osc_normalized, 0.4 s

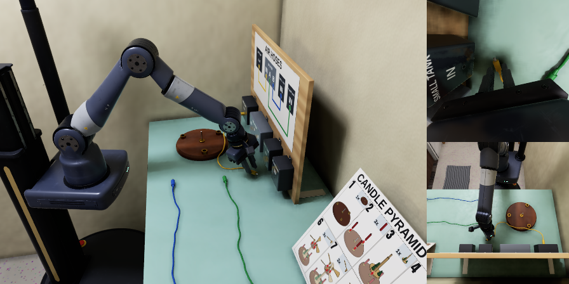R 652 64 33, 32 11 -94, -65 -70 -30, 20. Base. Camera 635 -925 776, -10 84 -54, 100 9 -4

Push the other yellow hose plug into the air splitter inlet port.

[0.020, 0.005, -0.057, 0.007, 0.000, -0.008, 0.64, 0.000, 0.000, 0.000]
